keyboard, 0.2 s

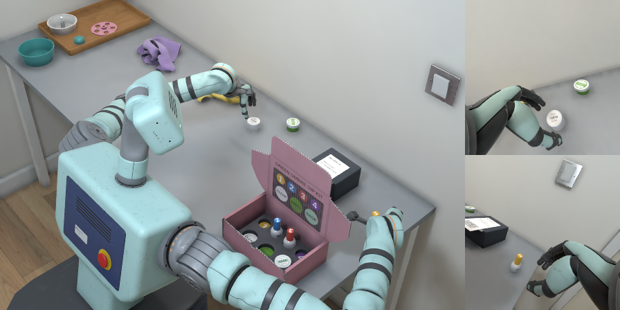R 368 1175 1050, -13 91 40, 72 -19 66, 33, tips 13 17 105, 18 62 106, 4 63 105. L 51 1211 1577, 26 96 -9, -31 -1 -95, 55, tips 12 -6 104, 18 -73 105, 3 -73 105. Base. Camera 2070, 0 67 75, 100 0 0

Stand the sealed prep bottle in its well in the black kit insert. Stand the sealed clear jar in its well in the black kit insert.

R> d13 r2 w29 q7 x1 L> a2 f7 w21
